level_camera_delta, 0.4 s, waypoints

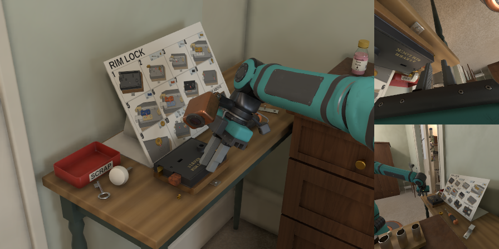R 55 635 922, -47 84 -26, 47 0 -88, 22. Base. Camera 725, 0 50 87, 100 -1 0

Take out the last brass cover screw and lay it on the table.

R518491533491548532500 B500500500
